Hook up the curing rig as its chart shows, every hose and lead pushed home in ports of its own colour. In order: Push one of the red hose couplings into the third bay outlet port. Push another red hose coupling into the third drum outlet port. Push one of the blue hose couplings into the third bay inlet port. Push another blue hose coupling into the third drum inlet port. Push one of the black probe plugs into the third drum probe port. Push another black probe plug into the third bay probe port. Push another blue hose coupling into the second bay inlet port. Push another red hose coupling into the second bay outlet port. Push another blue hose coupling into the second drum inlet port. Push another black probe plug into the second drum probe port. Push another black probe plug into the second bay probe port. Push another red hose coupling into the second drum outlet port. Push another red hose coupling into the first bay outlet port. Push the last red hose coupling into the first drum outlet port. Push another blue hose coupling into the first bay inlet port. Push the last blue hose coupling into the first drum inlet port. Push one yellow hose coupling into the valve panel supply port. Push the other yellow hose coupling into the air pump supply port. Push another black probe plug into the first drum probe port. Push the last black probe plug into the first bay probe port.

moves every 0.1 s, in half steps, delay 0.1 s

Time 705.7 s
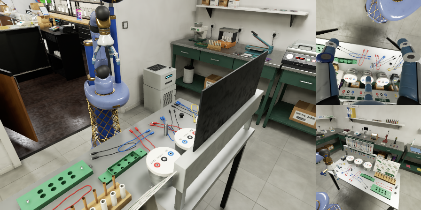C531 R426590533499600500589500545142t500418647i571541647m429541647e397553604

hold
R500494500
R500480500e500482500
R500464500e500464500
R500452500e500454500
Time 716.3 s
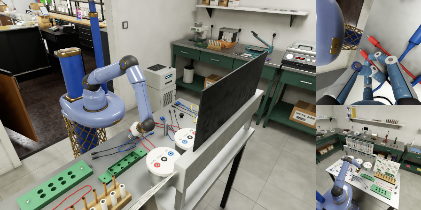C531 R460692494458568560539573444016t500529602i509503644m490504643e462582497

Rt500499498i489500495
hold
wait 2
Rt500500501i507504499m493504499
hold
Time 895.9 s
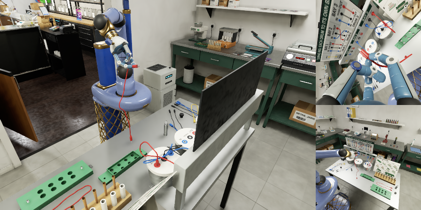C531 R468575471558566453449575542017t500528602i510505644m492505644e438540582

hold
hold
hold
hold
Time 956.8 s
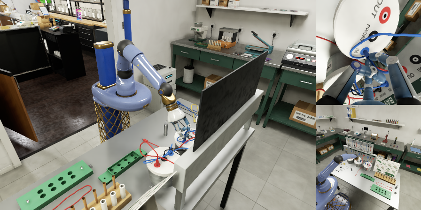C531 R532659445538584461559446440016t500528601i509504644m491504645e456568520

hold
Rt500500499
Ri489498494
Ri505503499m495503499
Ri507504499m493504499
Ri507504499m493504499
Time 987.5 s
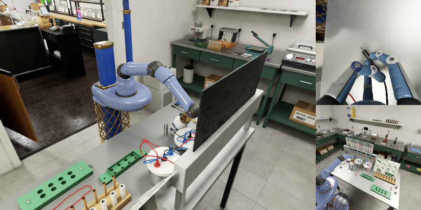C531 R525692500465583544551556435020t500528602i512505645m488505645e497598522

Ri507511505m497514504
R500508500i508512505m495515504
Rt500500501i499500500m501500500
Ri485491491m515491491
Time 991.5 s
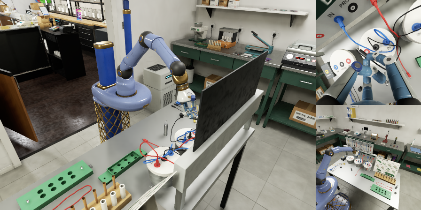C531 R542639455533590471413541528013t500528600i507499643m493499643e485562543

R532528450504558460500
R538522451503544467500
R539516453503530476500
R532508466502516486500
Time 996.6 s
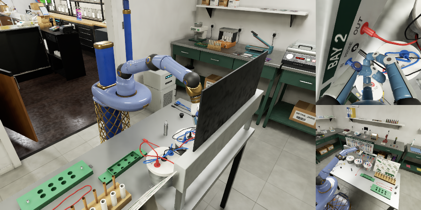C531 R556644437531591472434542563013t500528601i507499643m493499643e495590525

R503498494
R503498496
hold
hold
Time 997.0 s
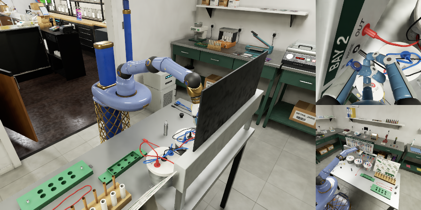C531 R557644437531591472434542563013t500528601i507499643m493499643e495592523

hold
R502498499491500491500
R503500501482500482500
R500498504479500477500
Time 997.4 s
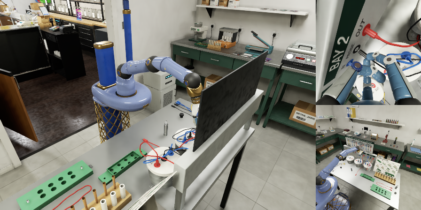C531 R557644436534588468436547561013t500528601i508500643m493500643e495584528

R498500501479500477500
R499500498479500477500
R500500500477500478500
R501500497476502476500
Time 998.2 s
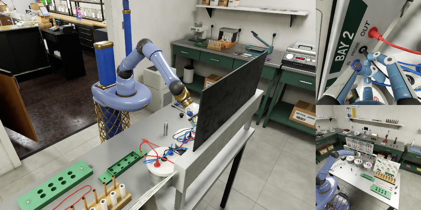C531 R558644436558561446455579541014t500528601i508501644m492502644e477569528

R508492489490500489500
R510482484
R517490485t500500499
R516492483i490494493m510491493
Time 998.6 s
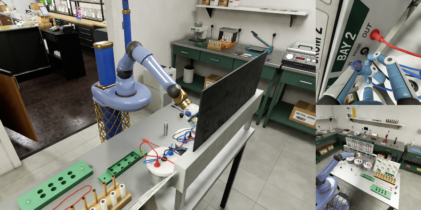C531 R558643436560555443459583537015t500528601i508502644m492505644e469571522

R513494482t500499500i489493493m510492493
R512494485498500496500t500500501
R506500490t500500502
R501506497m511489493
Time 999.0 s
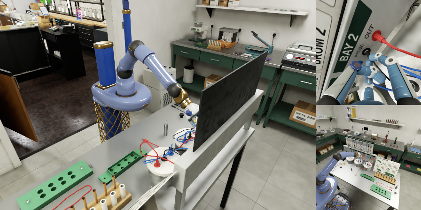C531 R558642435561555443459583538017t500528601i508506644m491508645e471570523

R496508502
R490504503t500500498
R492502502
hold
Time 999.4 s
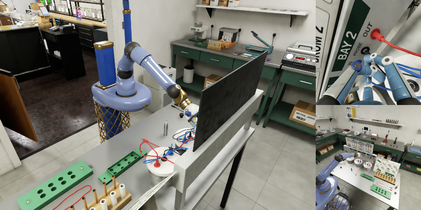C531 R557643436561554442460584537011t500528601i502495639m494502643e464571519

hold
R499500498
Rt500500501i503509506m494505504
Ri510513507m491507504
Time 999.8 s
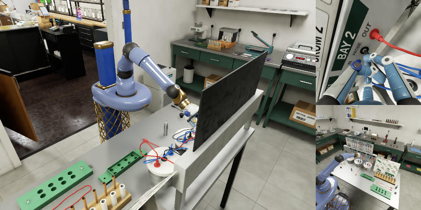C531 R557644436561554443460584537011t500528600i502494639m494502643e463572519

Rt500500502i510512506
Ri509508503m491508503
hold
Rt500500498i503502501m499501501
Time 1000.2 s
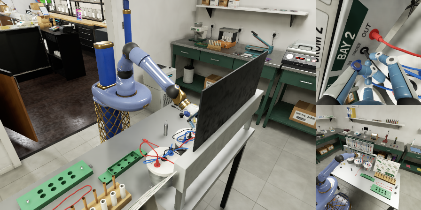C531 R557644436561554443460584537023t500528602i512506646m486508646e463572519

Rm501499500
hold
hold
hold
R503508501505500504500t500500501
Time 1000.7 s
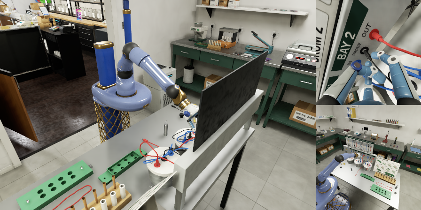C531 R557644436561554443460584537026t500528600i514508646m484509647e463572519

R504504500506500508500
R507494501t500500502
R501492502502500504500
hold
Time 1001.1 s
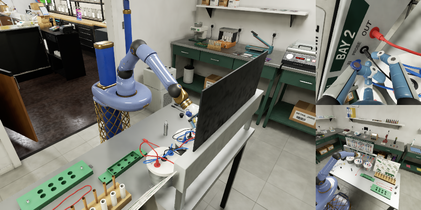C531 R558644436560558444457582539026t500528602i514508646m484509647e473569525

hold
hold
R500500500
hold
hold
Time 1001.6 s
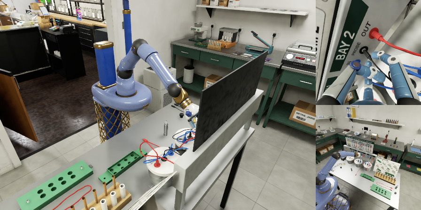C531 R558644436559559445457581539026t500528602i514508646m484509647e475569527

Ri491495499m508495500
Ri485491491m515491491
Ri485491491m515491491
Ri485492490m515492490
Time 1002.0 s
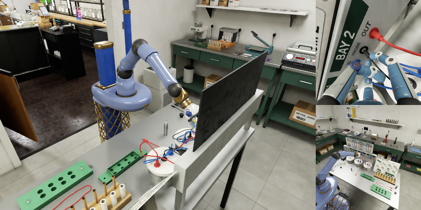C531 R558644436559559445457581540014t500528602i507503644m491503644e475569527

Ri484495490m516495490
Rm517497490
Rt500500498
hold
hold
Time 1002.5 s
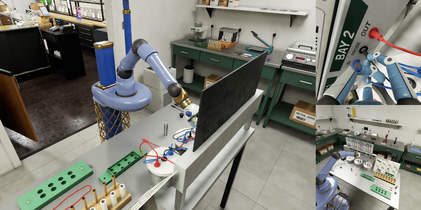C531 R558644436559559445457581540013t500528601i507501643m491501644e475569527

R502498499499500498500
R501498497498500496500
R503498496497500495500
R506498495495500496500
R509498491
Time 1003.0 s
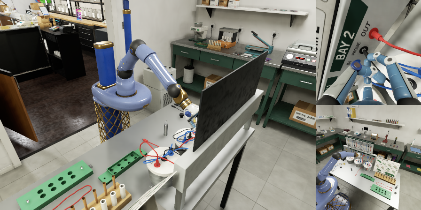C531 R558644436560557444459582539014t500528600i507502643m491502644e470570523

R512498489496500497500
R516498487498500496500t500500502
R517496485t500500499m516494490
R517492485
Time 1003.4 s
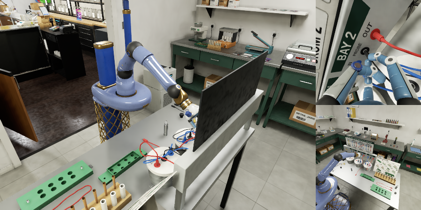C531 R558644436561555443460583538015t500528601i508503644m492505644e469571522

R517490485m517493490
R514492484
R511496486t500500501
R504504491
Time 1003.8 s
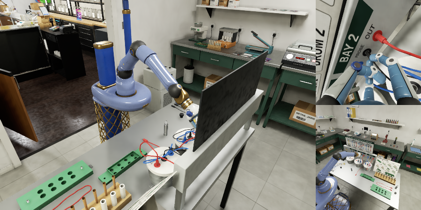C531 R559643435561556443460583538019t500528600i508508645m492509644e474571524

R501506497
R496508502
R493504504
R495500503t500500501i483495489m517495490
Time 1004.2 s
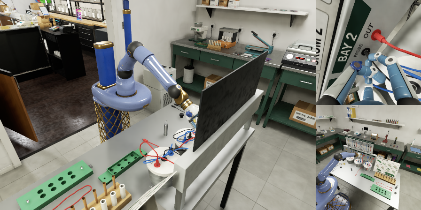C531 R559644436561555443460583538014t500528601i508502644m492503644e467572520

Rt500500499i484497490
Rm517497490
hold
Ri502502499m499502498
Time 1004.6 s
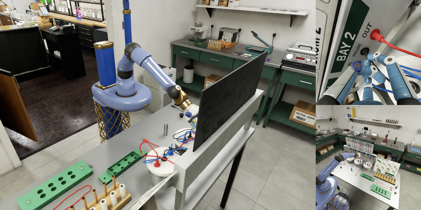C531 R559644436561555443460584537014t500528600i508502644m492503644e465572519

Ri507504499m493504499
Rt500500501i507504499
Rt500500502i509505501m492504500
Rt500500502i505504503m495503502
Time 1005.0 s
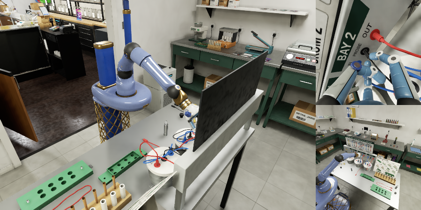C531 R558644436561555443460584537024t500528601i514506643m485507643e465572519

Rt500500502i502503504m499502503
Rt500500501i499501503m502501503
Rt500500498i498500501m502500502
hold
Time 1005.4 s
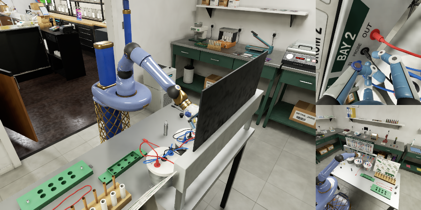C531 R558644436561555443460584537027t500528602i516508646m484509646e465572519

Ri499500500
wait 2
R484492513t500500501
R466484526499498503500
R446480544494488519500t500500502
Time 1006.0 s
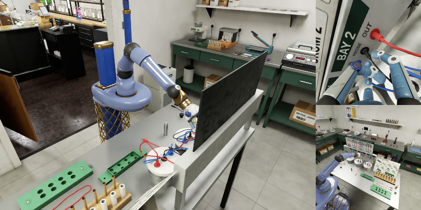C531 R557644437561555443460584537026t500528600i515508646m485509646e463571519

R437484553492474536500
R433482553488464547500e564428615
R429482546489458553500e546450593
R430494538491454556500
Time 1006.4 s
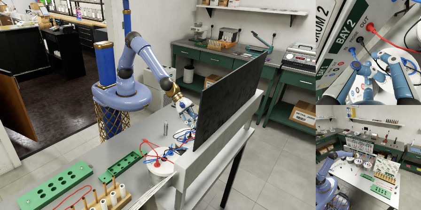C531 R546640446558563449439575524026t500528602i515508646m485508646e467559535

R438498537494450557500
R443502534494446555500
R444502531498442553500
R447504528499440550500
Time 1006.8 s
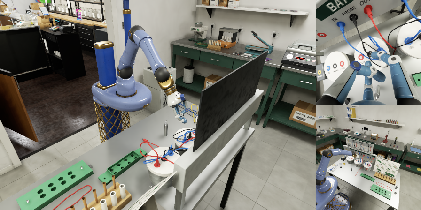C531 R531640455544583465410543489026t500528602i515508646m485508646e470554544

R450506526501436546500
R452508525504434543500
R451510523508432541500
R451514523510430537500
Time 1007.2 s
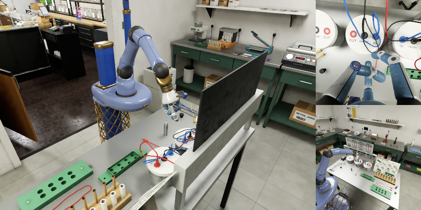C531 R520642461528595483416515448026t500528602i515508646m485508646e470555541

R453516522513430534500
R452520520517430529500
R453522518520428526500
R454526515524428524500
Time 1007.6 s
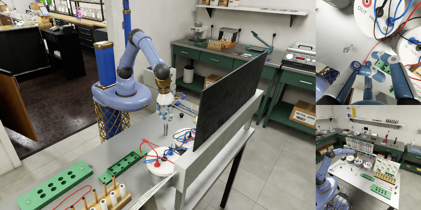C531 R510645467510600502449507414026t500528602i515508646m485508646e470560535

R454532515526428520500
R456538511529430517500
R456544507531430513500
R459552503534432509500
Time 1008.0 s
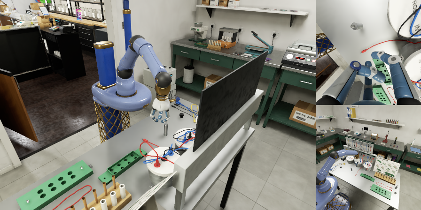C531 R500652470491597521495521402026t500528602i515508646m485508646e472568526

R463560499536436508500
R470570491537438506500
R478578484538444503500
R485580483531456500500
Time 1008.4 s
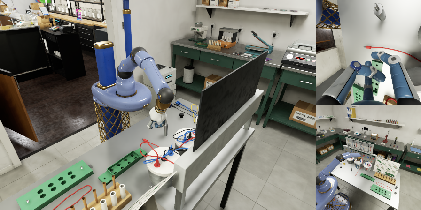C531 R492665469473589538536545419026t500528602i515508646m485508646e475586514

R493576486522470500500
R495556491511484499500
R498536496504494500500
R500516500
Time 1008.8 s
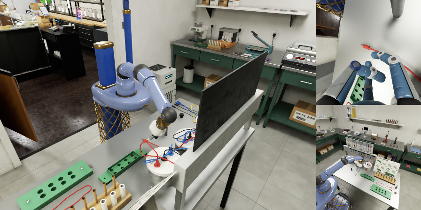C531 R490678467466583545550556434026t500528602i515508646m485508646e477599509

R500508500
hold
hold
hold
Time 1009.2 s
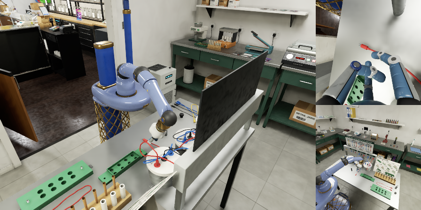C531 R490680467466583545550556434026t500528602i515508646m485508646e477601508

hold
hold
R490516512500498500500
R480534526500494500500
R474540533500494500500
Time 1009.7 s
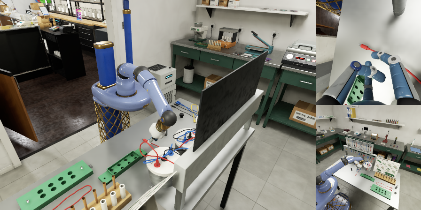C531 R490681468466583545551556435026t500528602i515508646m485508646e477600508

R475538531497494499500
R483532520
R492526511500498500500
R497518504
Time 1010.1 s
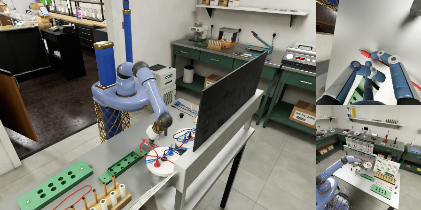C531 R485689474464583542553556436026t500528602i515508646m485508646e476595510

R500512500
R500508500i500502501m500502501
Ri500504502m500504502
Ri501507503m499507503
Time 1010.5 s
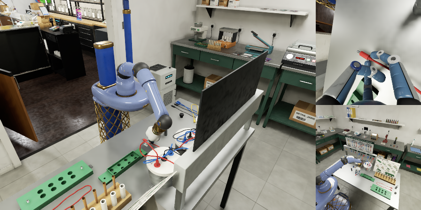C531 R485692474464583543554556437024t500528602i515506646m486506646e476596509

Ri501510503m499509503
Ri490501500m510501500
Ri483495491m517495491
Ri485495491m515495491
